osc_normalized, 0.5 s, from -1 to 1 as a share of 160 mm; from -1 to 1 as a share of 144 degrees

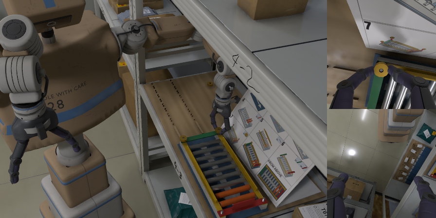R 368 -179 453, 0 0 -100, 0 100 0, 126, tips 0 -74 146, 0 74 147. L 259 531 65, 1 0 -100, 100 -9 1, 21, tips 0 19 146, 0 -19 146. Base. Camera 946 -302 1046, -60 48 -64, 62 79 0

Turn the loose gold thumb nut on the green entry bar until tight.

[0.000, 0.000, 0.000, 0.000, 0.000, 0.000, -1.00, 0.000, 0.000, 0.000, 0.000, 0.000, 0.000, -0.001, -0.002, 0.000, 0.001, 0.002, -0.197, 0.90, 0.000, 0.000, 0.000, 0.000, 0.000, 0.000, 0.000, 0.000, 0.000]
